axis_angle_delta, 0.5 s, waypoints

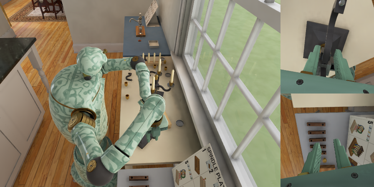R 412 -339 338, 1 0 -100, 98 19 0, 26. L 403 -127 127, 0 -1 -100, -70 -71 1, 28. Base. Camera 329 -787 1023, 5 74 -68, 100 -6 0

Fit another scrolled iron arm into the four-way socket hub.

right position: 0.0 0.0 0.0
left position: 0.0 0.0 1.5; rotation: -0.51 0.76 0.40 0.1
